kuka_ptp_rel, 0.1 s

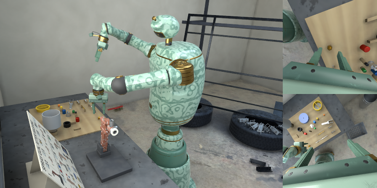R joints 117 64 -85 115 131 -116 91, 468 -305 354, 35 0 -94, -1 -100 0, 110. L joints 86 -1 -99 72 -126 94 -54, 473 -53 65, 0 1 -100, 98 -19 0, 50. Torso joints 337. Base. Camera 508 1232 708, -21 -90 -37, -98 22 4

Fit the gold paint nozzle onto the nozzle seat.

L: PTP_REL {A1 -0.97, A2 -0.29, A3 -0.46, A4 -0.85, A5 -0.31, A6 -0.88, A7 0.03}
L: GRIP(31.2)
